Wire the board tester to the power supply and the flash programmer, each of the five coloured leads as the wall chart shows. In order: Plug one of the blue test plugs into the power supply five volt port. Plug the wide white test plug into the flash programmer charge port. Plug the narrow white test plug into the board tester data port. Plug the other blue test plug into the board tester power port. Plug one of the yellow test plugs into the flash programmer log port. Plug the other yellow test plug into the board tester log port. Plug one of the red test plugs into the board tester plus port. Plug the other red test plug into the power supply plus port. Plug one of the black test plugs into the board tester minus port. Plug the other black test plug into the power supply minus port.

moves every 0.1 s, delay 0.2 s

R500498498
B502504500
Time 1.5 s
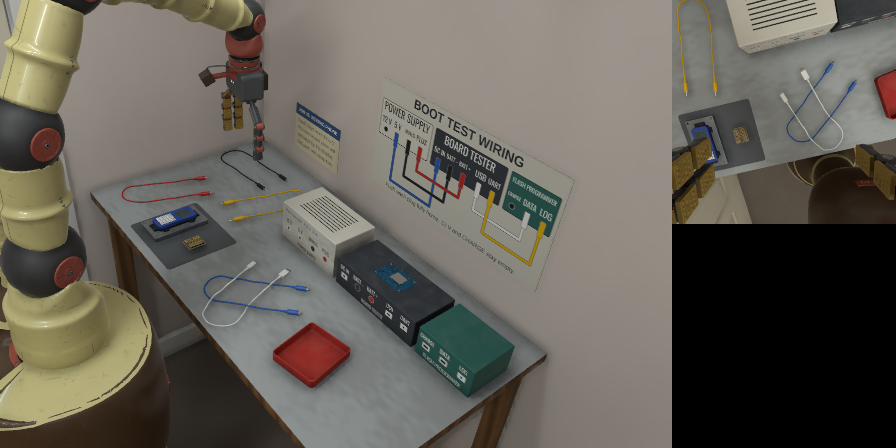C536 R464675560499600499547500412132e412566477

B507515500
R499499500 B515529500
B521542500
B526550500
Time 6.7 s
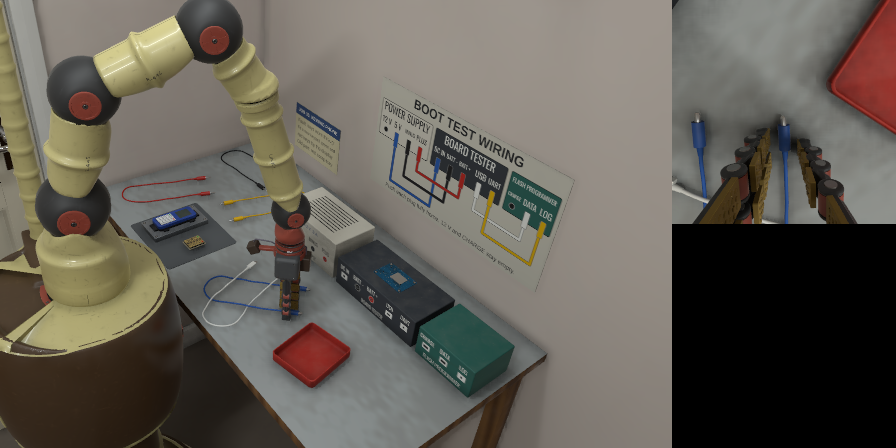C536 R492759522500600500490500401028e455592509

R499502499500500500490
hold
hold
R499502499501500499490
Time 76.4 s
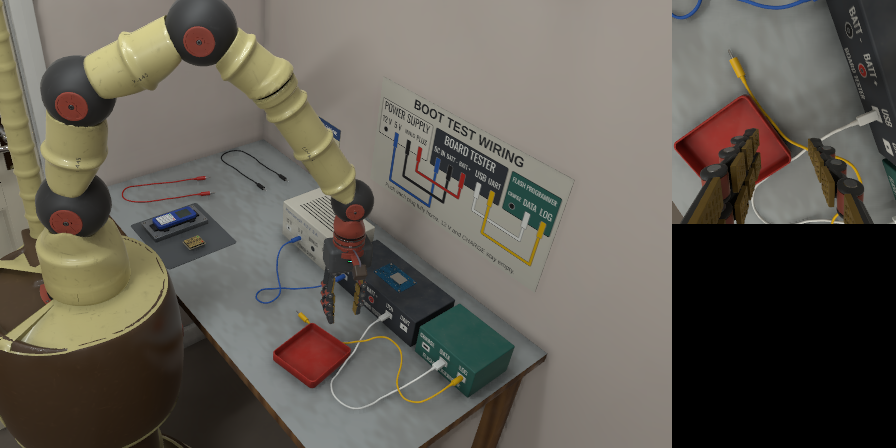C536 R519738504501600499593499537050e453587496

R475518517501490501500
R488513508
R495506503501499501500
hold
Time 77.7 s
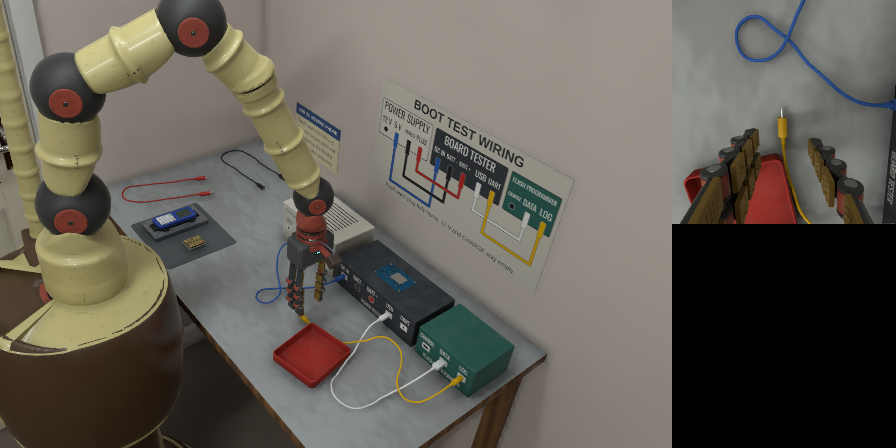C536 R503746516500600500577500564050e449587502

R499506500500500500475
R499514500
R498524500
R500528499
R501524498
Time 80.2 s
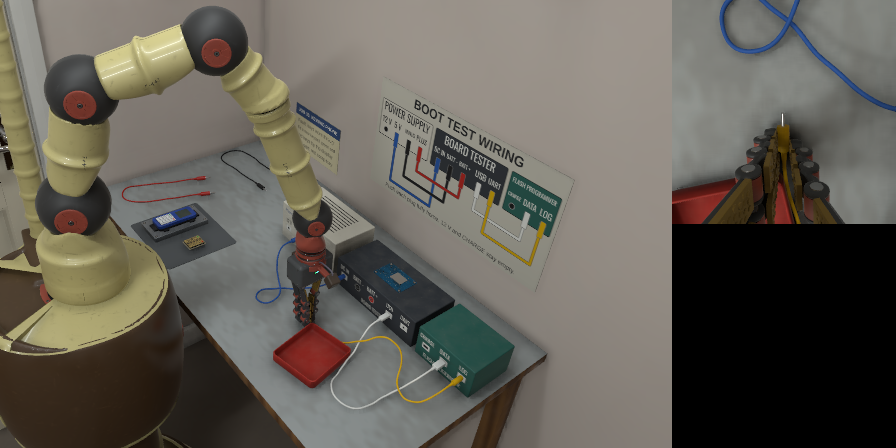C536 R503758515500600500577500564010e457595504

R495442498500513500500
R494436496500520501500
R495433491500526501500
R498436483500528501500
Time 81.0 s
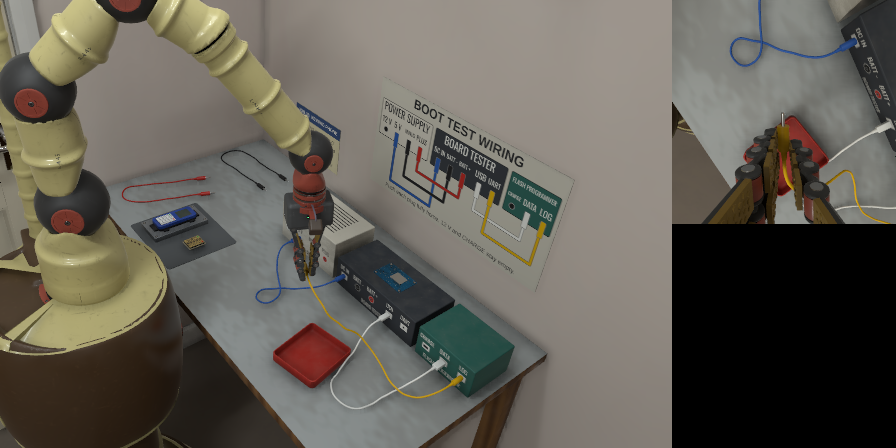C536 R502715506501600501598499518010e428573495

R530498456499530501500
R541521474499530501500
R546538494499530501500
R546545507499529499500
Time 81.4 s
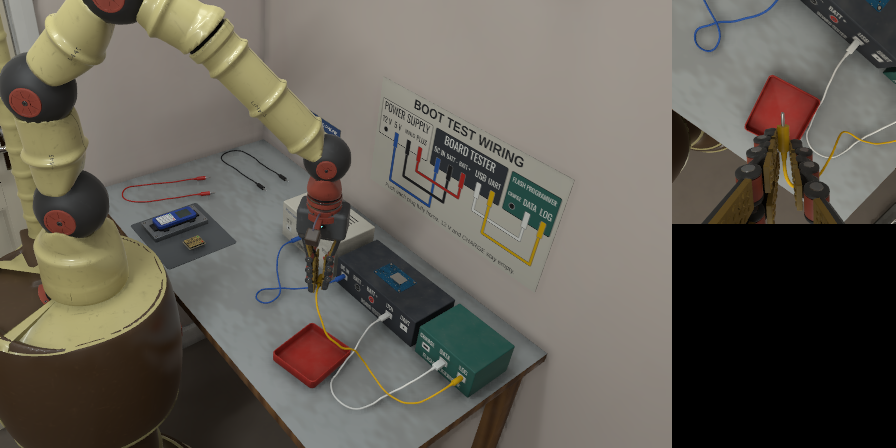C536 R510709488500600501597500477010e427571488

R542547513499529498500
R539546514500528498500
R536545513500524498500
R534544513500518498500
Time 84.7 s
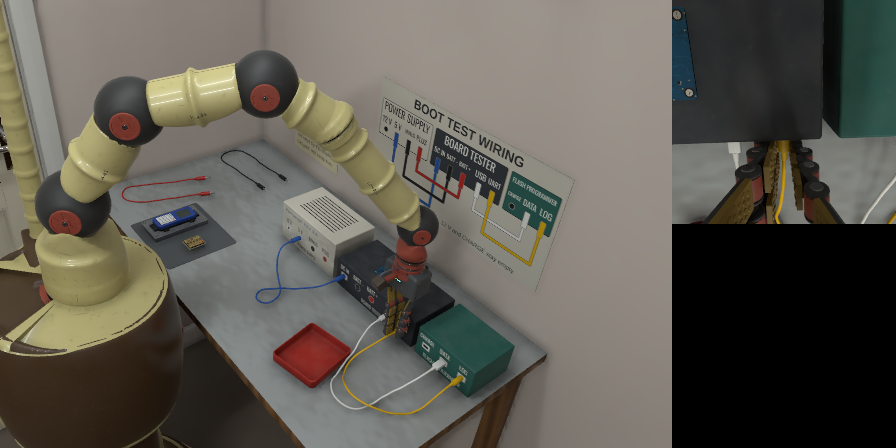C536 R553751502498600499563500423010e479609496

R499496499500500499500
R498496498
hold
hold
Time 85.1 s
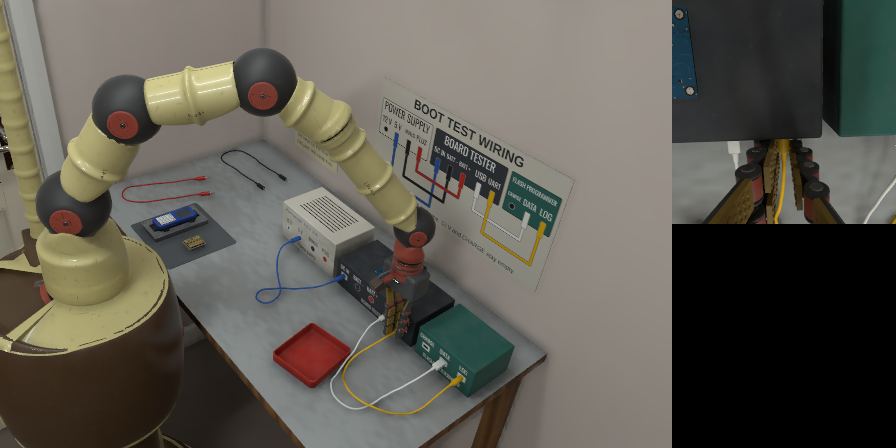C536 R553751502500600500564500423010e478608496

R498496499500500500515
hold
hold
hold
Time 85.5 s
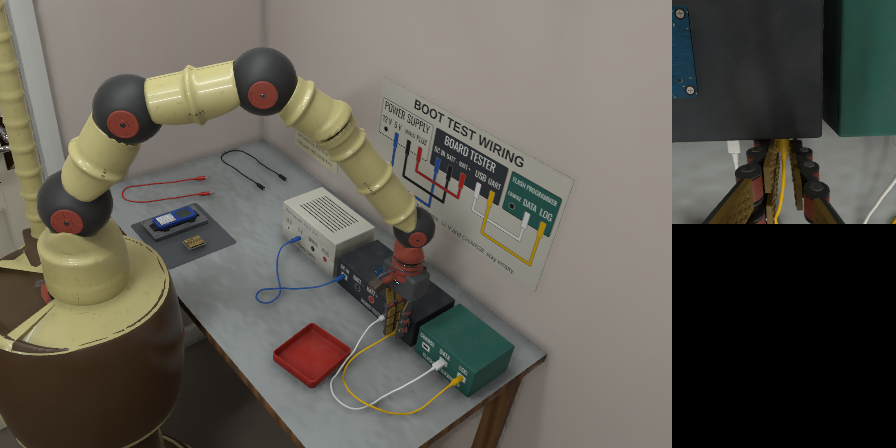C536 R553751502500600500564500423010e478607496

hold
hold
hold
R499499501
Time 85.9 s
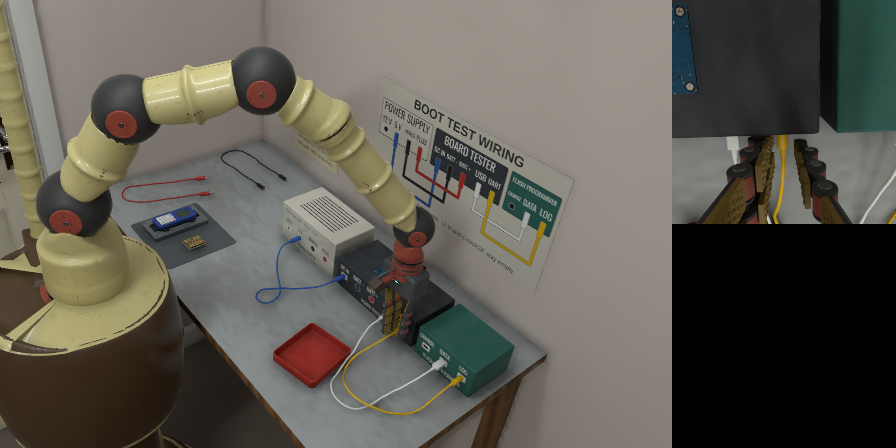C536 R552751501500600500564500423025e477607495

R498494500
R496486499
R487476500
R471469504
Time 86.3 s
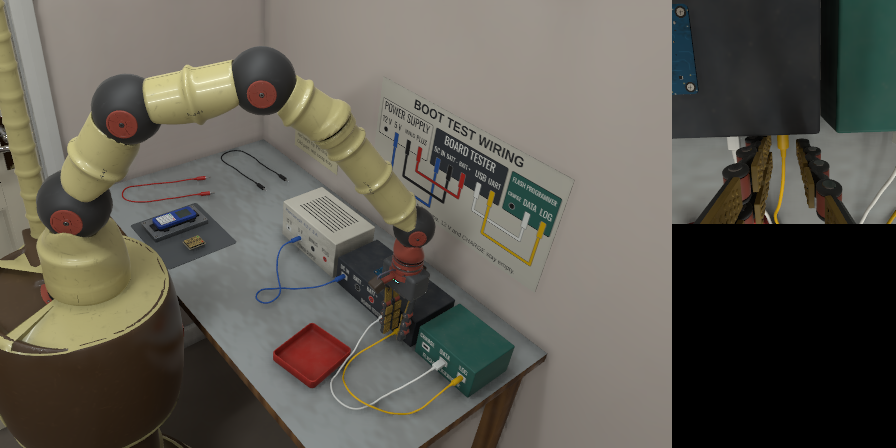C536 R552750501500600500564500423025e477607495

R457471515500501500525
R450479530500502500500
R448489542500503501500
R450496549500503501500
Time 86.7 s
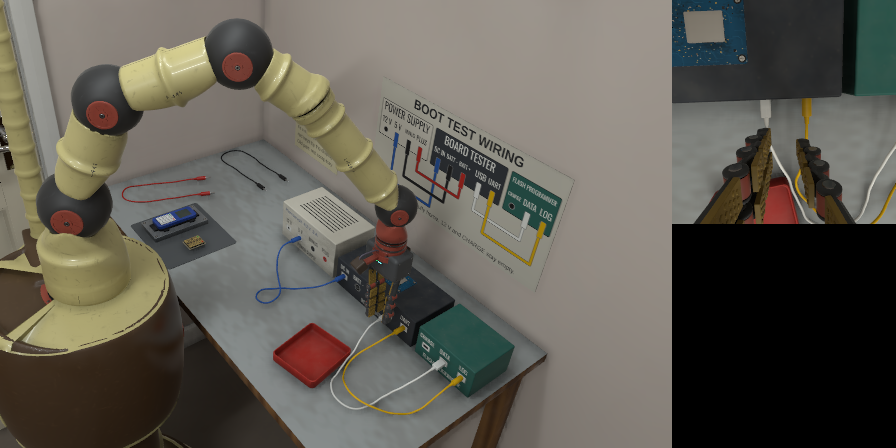C536 R541740505501600500563500422025e468597496

R452499551500504501500
R451500551500504501500
R451498551501504501500
R450498551501504501500
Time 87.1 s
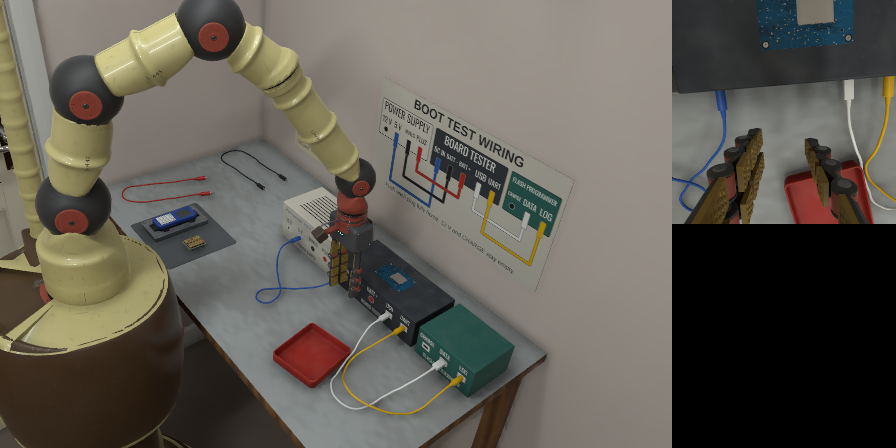C536 R521738525501600499559499419048e456589505

R451499551501505501500
R451499552501505501500
R451499552502505501500
R451499551502504501500
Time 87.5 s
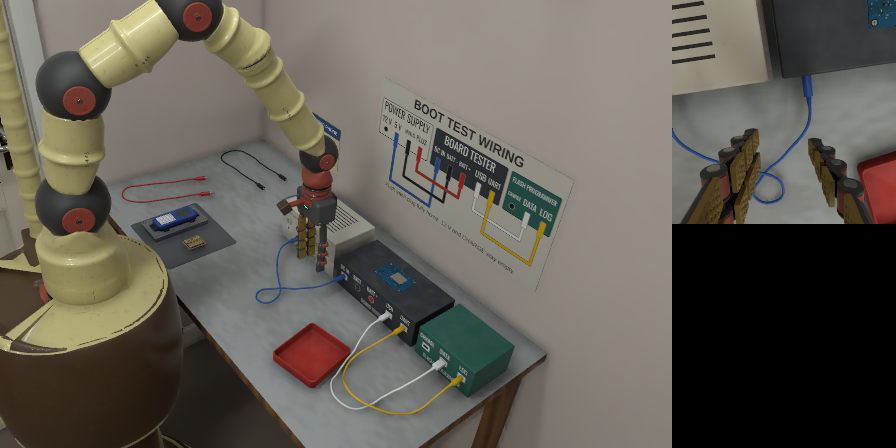C536 R503738545501600499554498416050e446586514

R452499550501504501500
R452499550501504501500
R451499551501505501500
R451499551502505501500
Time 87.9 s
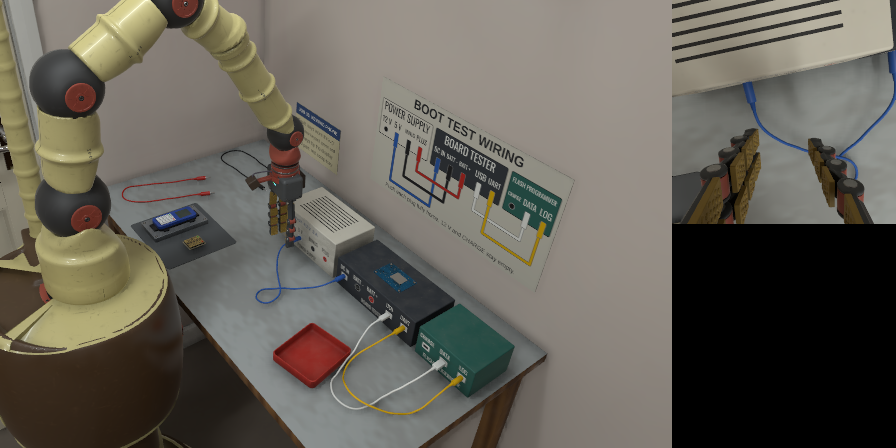C536 R484738566501600499549498413050e437585524

R451499551502505501500
R451499551502504501500
R451499551501504501500
R452499551501505501500
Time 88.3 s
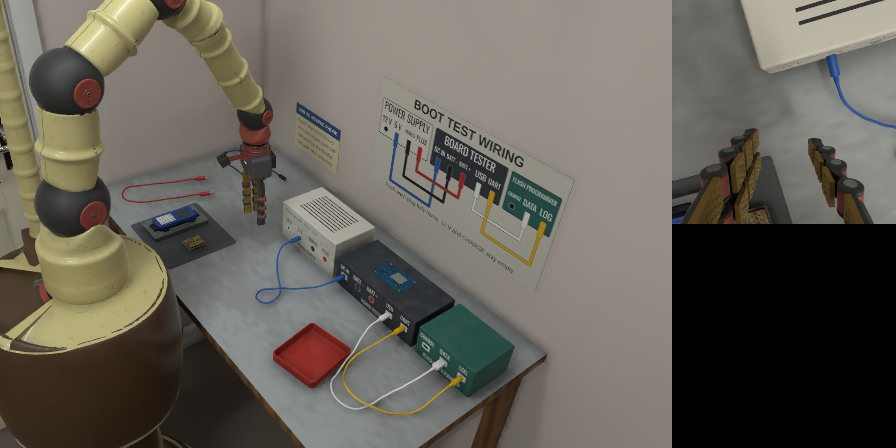C536 R465738587501600499543499410050e428585533

R452499551501505502500
R451498551502504502500
R451499551502504501500
R451500551501504501500
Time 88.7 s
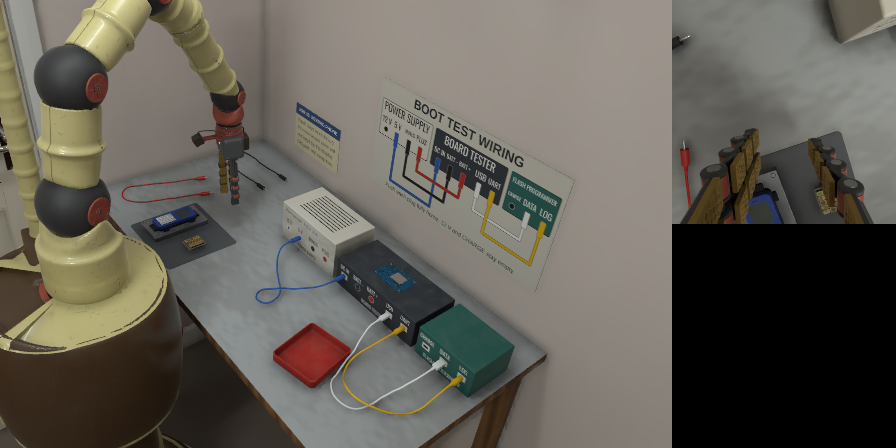C536 R446738608501600499537498407050e420588544

R454505548501504501500
R458512543
R467517533
R478517522
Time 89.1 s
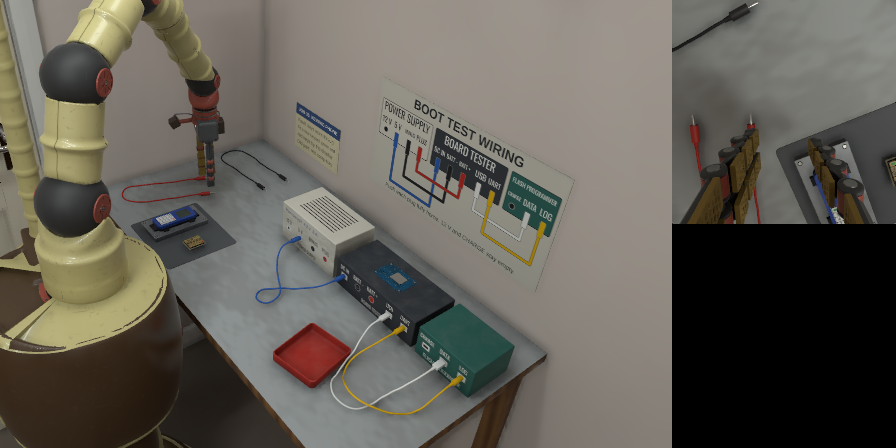C536 R428740628501600499532499405050e411593556

R489512511
R496506503
hold
hold
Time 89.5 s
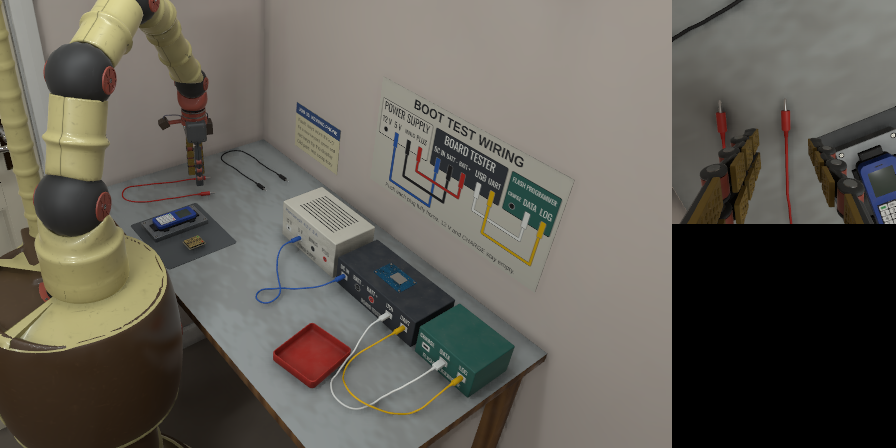C536 R421746636500600499532499405050e408600564

hold
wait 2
R500498498
R501498497
hold
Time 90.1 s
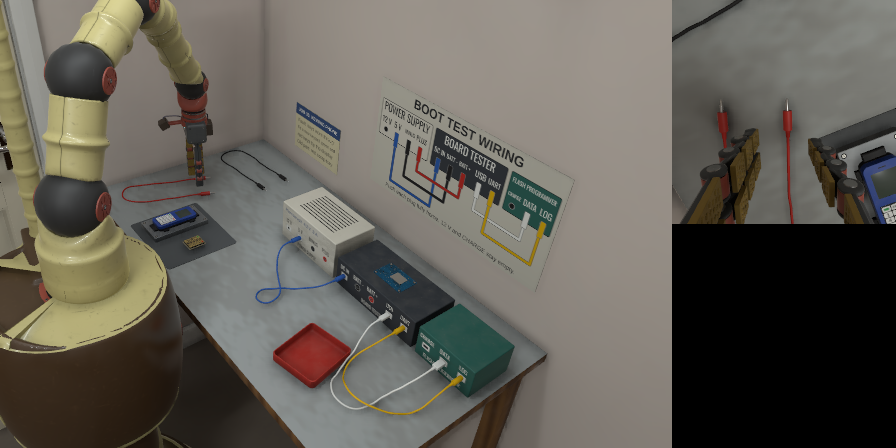C536 R420747636500600500532500405050e408600564

hold
hold
R501505498500501500477
R502514498
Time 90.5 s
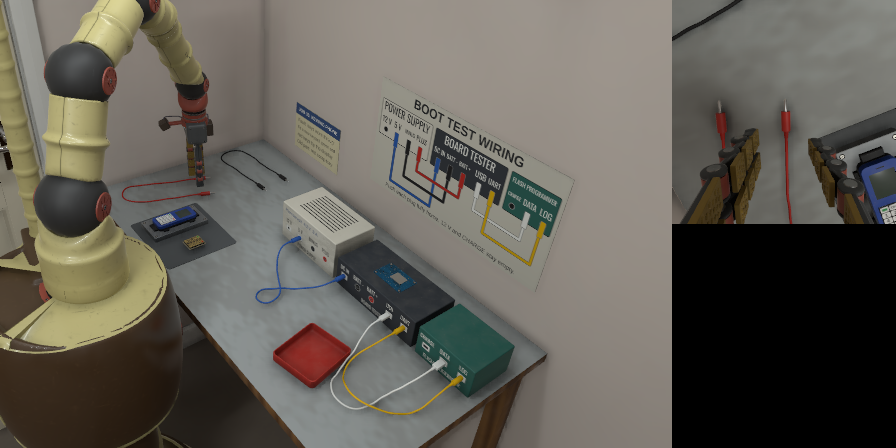C536 R421747636500600500532500405050e408600564

R503524497500501500500
R502527499
R501523498
R500515498
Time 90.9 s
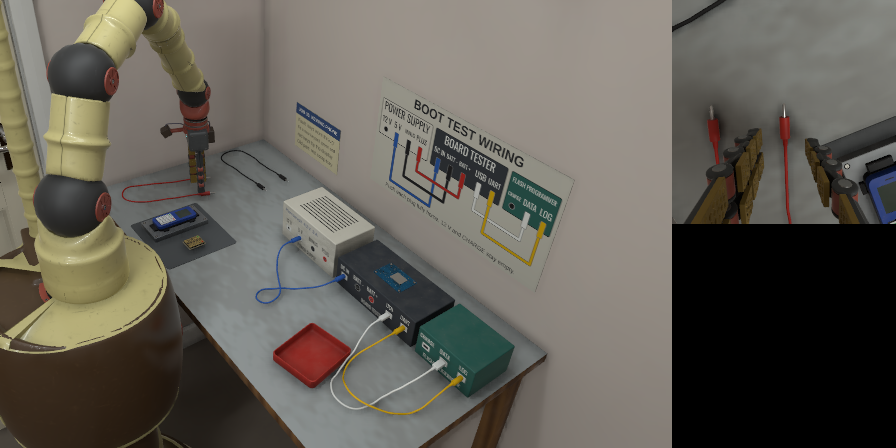C536 R422754636500600500531500405040e409604567

R500505498
hold
R500498499
R499499499500500500473
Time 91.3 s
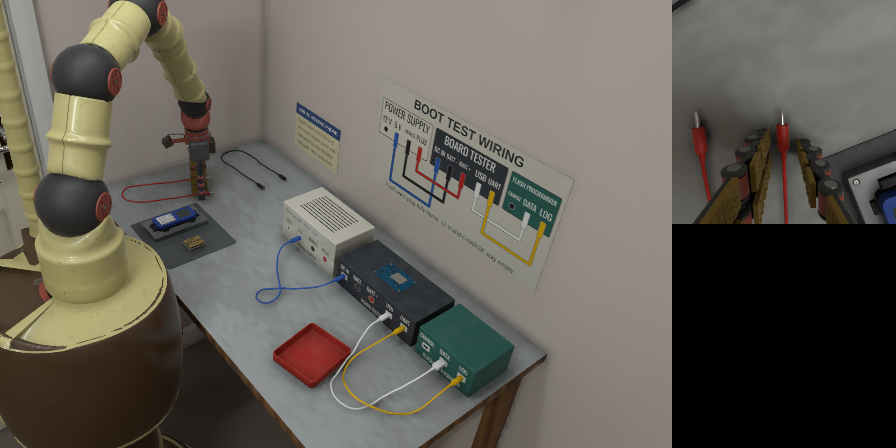C536 R422760635500600500531500405027e409608570

hold
hold
R500498499
hold
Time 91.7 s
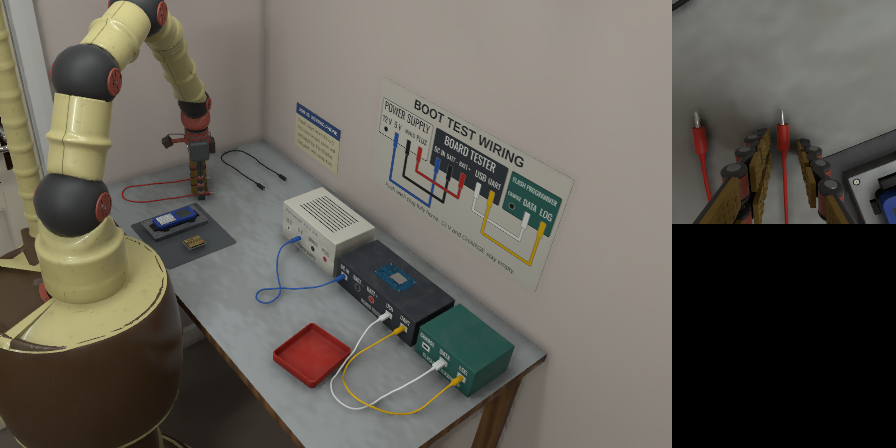C536 R422760635500600499531499405027e409608570

hold
hold
hold
hold
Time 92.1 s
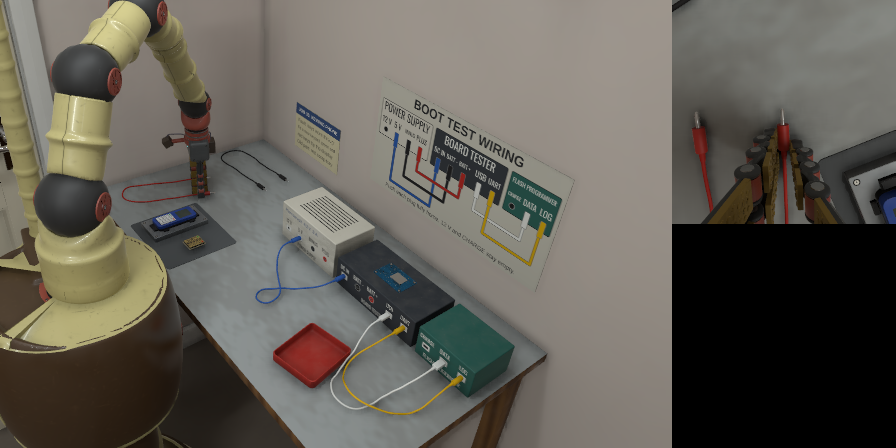C536 R422760635500600500531500405011e409608570

hold
hold
hold
R500489499
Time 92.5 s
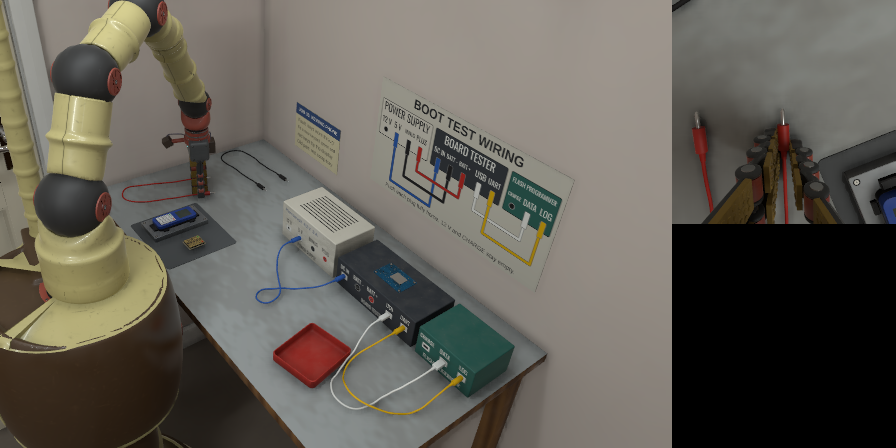C536 R422760635500600500531500405010e409608570

R500478499
R502461500
R505449499
R511438501500499500500
R516433503500498500500
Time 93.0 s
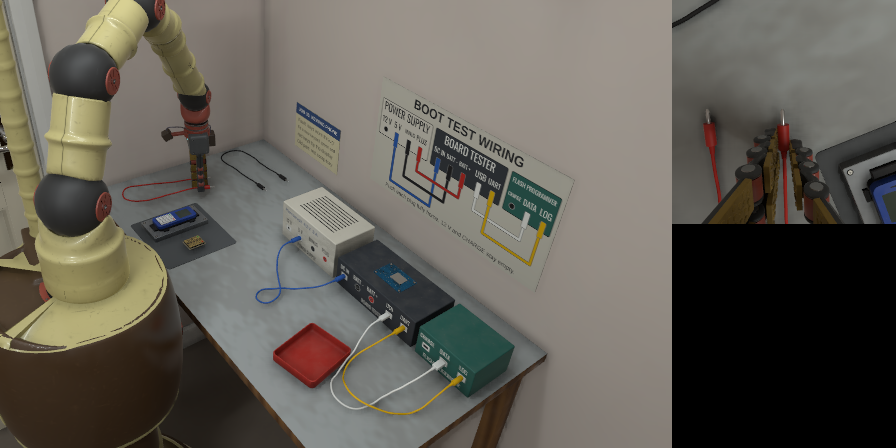C536 R422752636500600500531500405010e409604566

R520431504499497500500
R521431504499497500500
R523432503499497500500
R524433499499497500500
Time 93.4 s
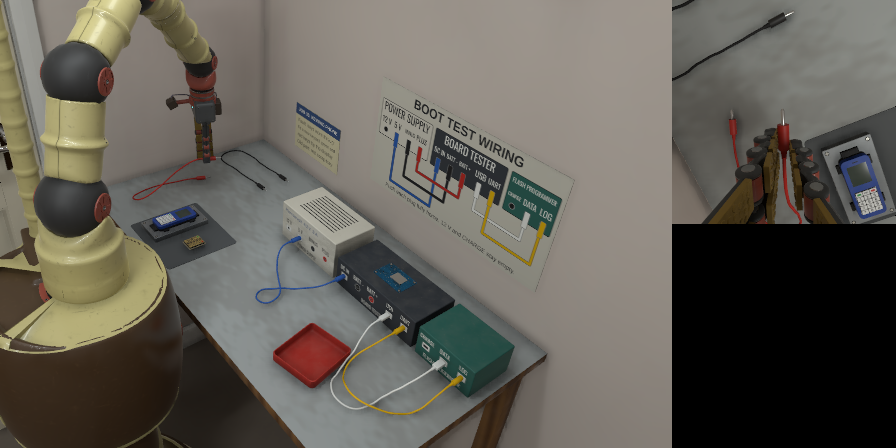C536 R428727637500600501533501406010e410591556

R530436492499496500500
R536442483499496499500
R544455471499496499500
R548468460499496500500
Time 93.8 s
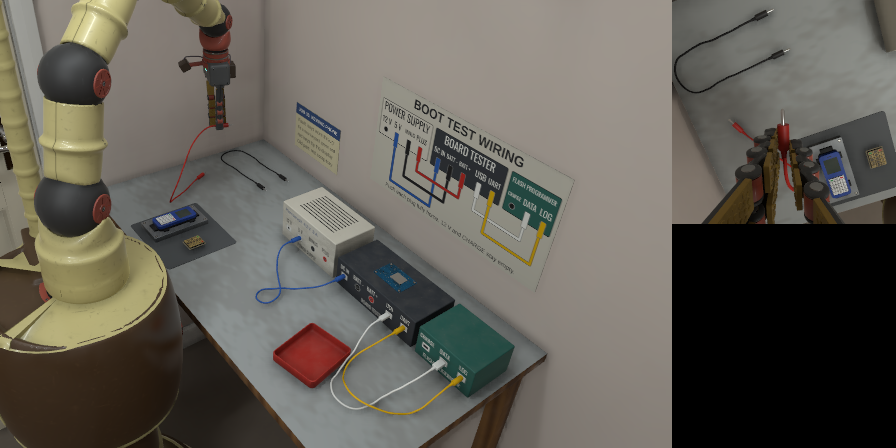C536 R438701637500600500538501407010e412582547

R549485452499496500500
R548495449500496499500
R546506447499496499500
R545510446499496499500
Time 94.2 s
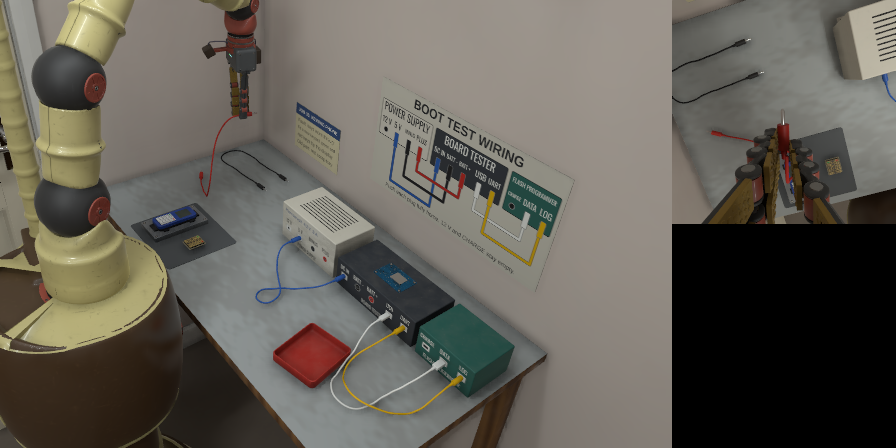C536 R456688623499600501543501410010e416576534

R544513445499496499500
R544513445499497499500
R545513445499497499500
R545513445499496499500
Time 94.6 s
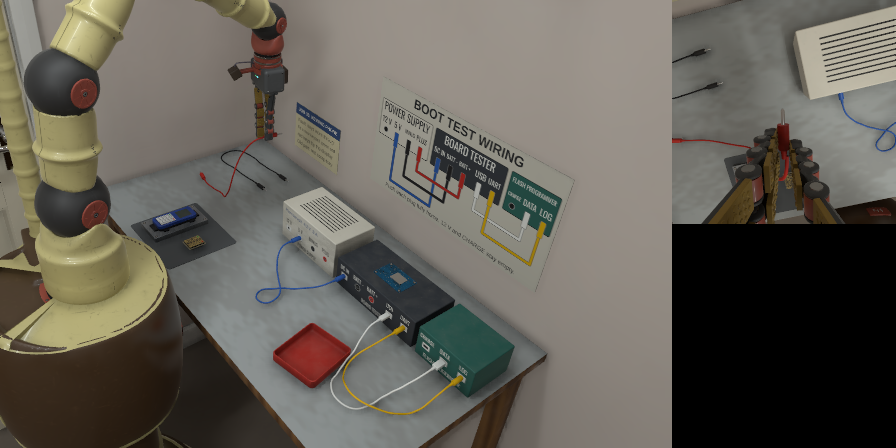C536 R474692602499600501548501412010e420573525

R545513445499496499500
R544514445499496499500
R542518445499496499500
R539522444499496499500
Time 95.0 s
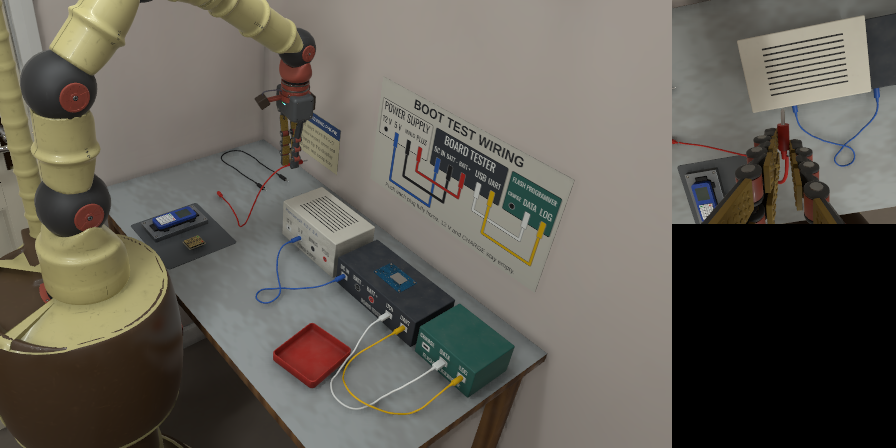C536 R491697580499600501552501415010e425573518

R534529444499496499500
R529535445499496499500
R524540446499496499500
R523541446499496499500
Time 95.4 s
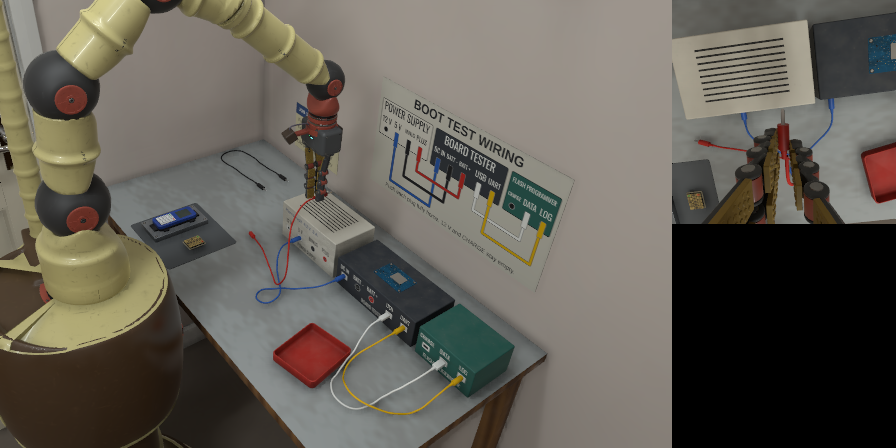C536 R506706559499600501557501418010e433576513

R522542446499496499500
R522543448499497499500
R522544453499498499500
R522544459499498499500
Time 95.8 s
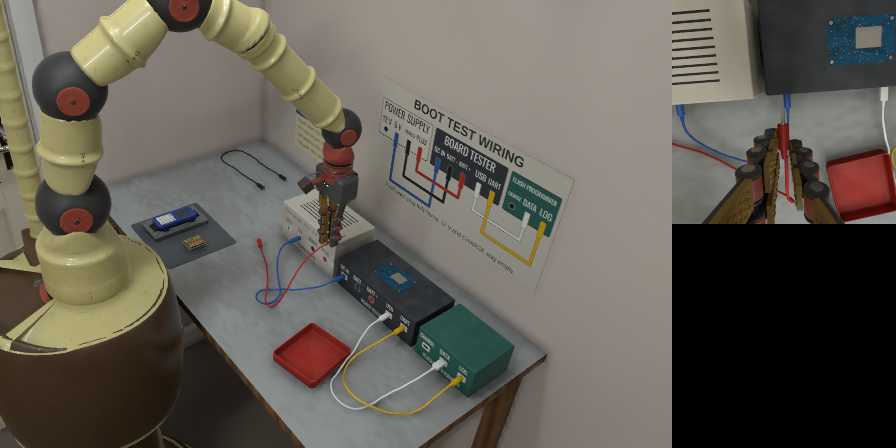C536 R515722538499600501561501421010e444581508

R521545468
R519543476
R516534487
R512522496
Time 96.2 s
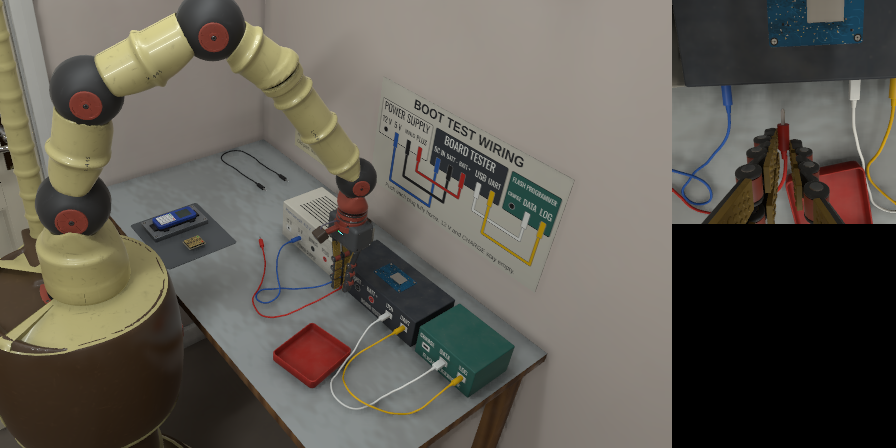C536 R525742520499600500563501422010e461594504

R507510501
hold
R499499500
hold
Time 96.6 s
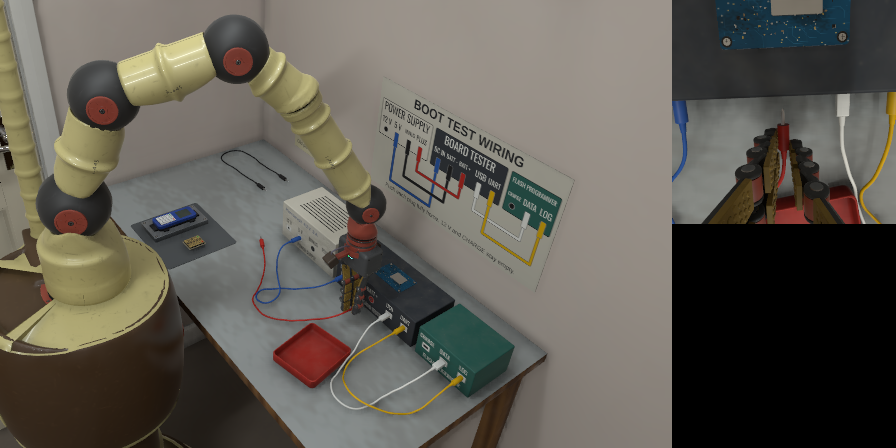C536 R529751518499600500563500422010e466598504

hold
hold
hold
R499499500
hold
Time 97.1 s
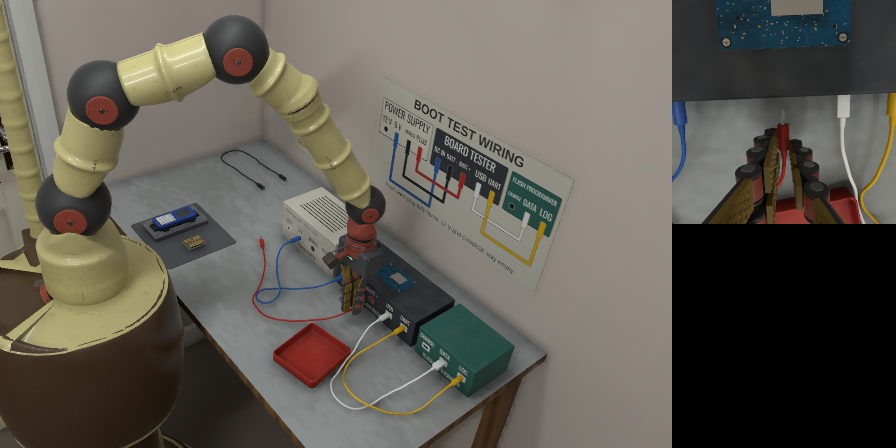C536 R529751518500600500563500422010e466598504

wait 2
R502498503500499500500
R505498505
R507498506
R507498506
R506498506
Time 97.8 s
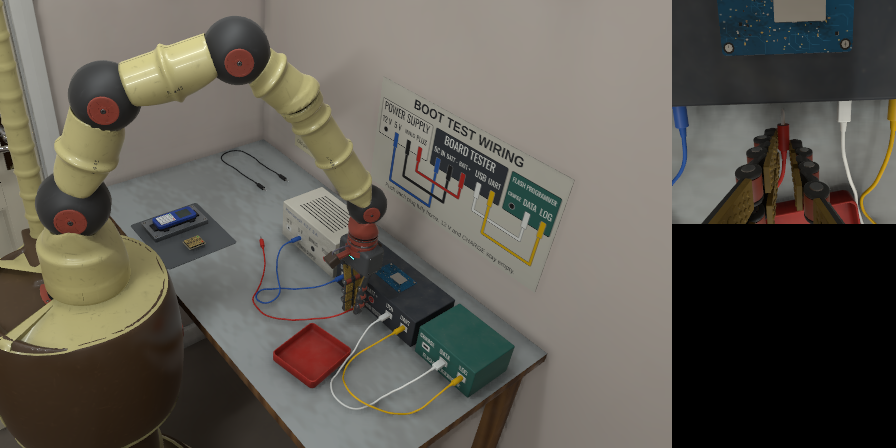C536 R531751519499600500564500423010e467600505

R506498506
R507497506
R508496507
R509495507500500500500
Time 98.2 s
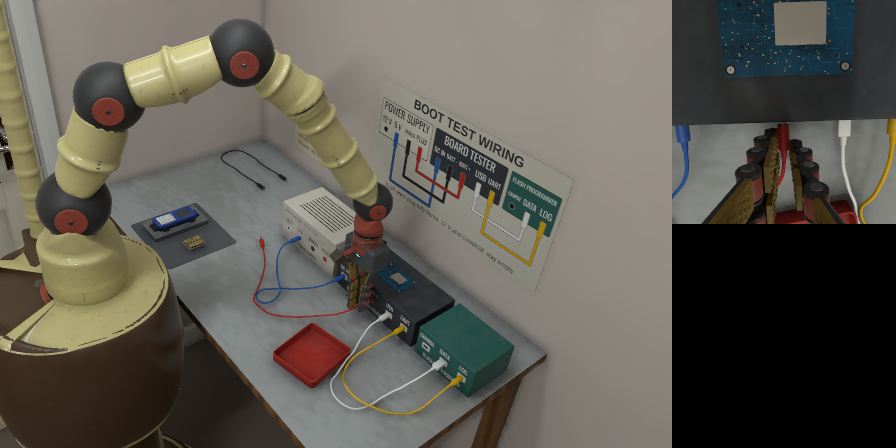C536 R533751521499600499564500423010e468600506

R509494507499500500500
R509495507501499497500
R508497507504499494500
R505497504504500495500
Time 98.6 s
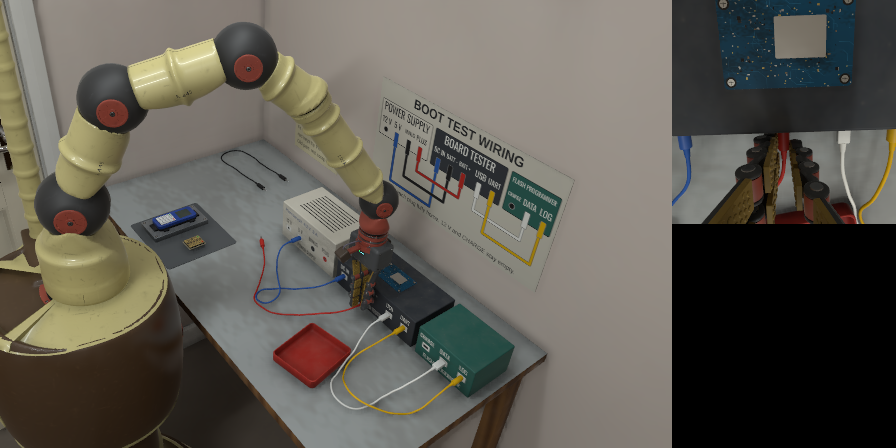C536 R534751522496600498564501423010e470602507

R501496500501500498500
R499496499
R498497498
hold
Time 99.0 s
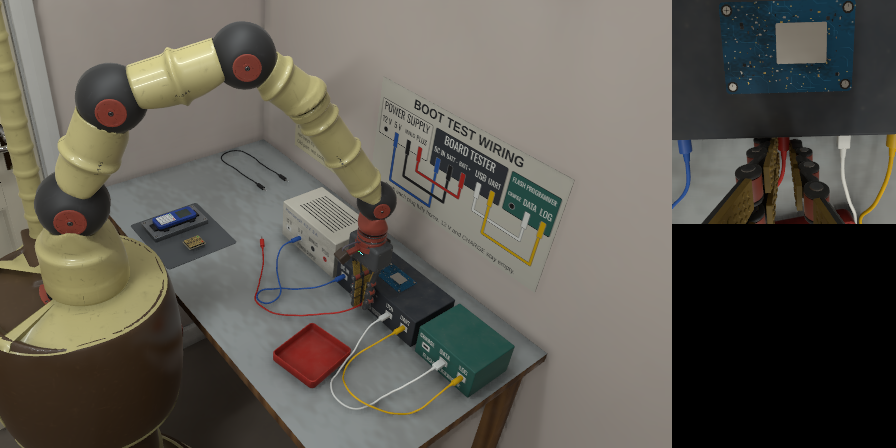C536 R535751523499600499564500424010e469601507

hold
R498497498500501500515
hold
hold
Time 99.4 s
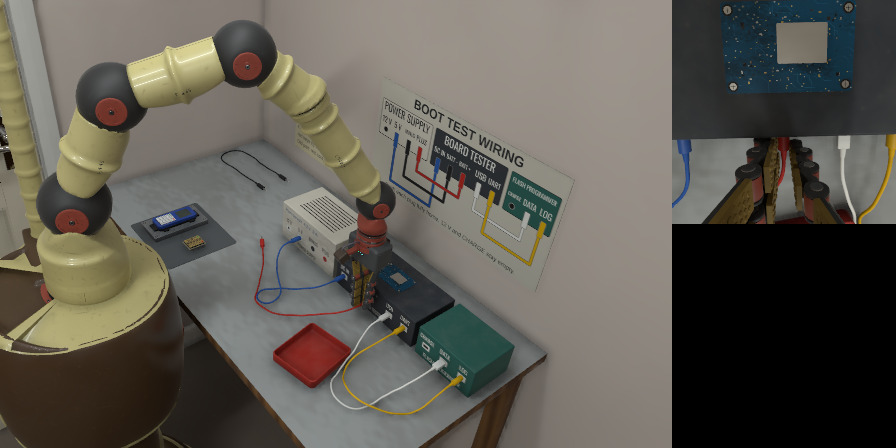C536 R535751523500600500565500424010e468601507

R498497498500500500500
hold
hold
hold
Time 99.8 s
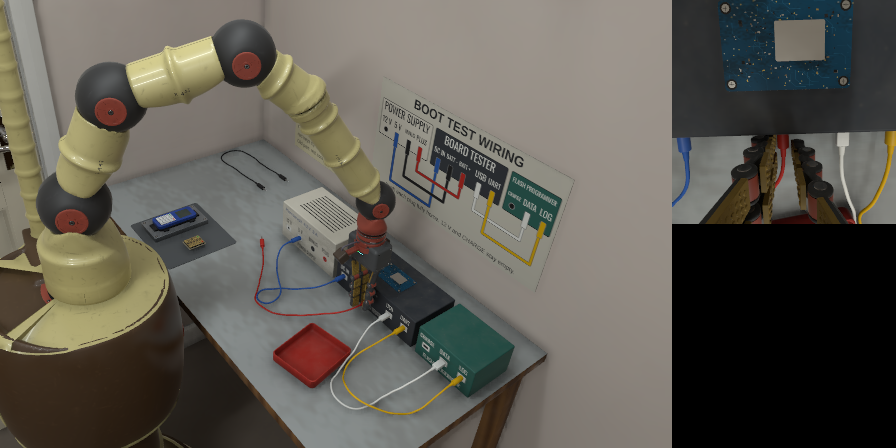C536 R535751522500600500564500423018e468601506

hold
R498494500
R496486499
R488477500
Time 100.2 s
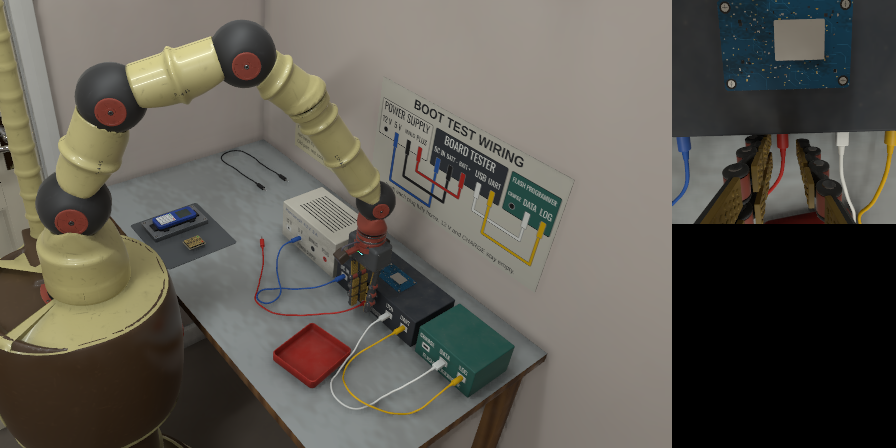C536 R535751522500600500564500423025e468601506

R474471501500499500500
R460472511500494500525
R452479525500486500500
R449489538500479501500
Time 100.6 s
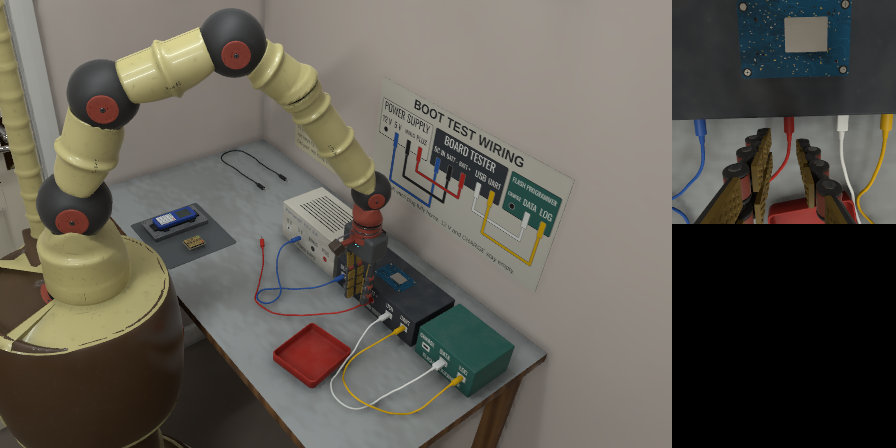C536 R530744523500600500564500424025e462595506

R450496546500475501500
R453499549500473501500
R453499549500472501500
R452499548500472501500
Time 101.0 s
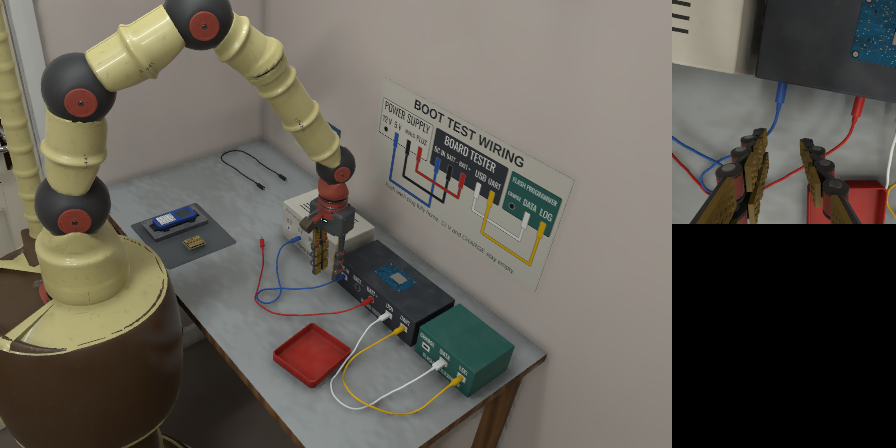C536 R511738536501600500581499442037e449587511

R452499548501472501500
R452500548501472501500
R453501549501472501500
R456506545501475501500
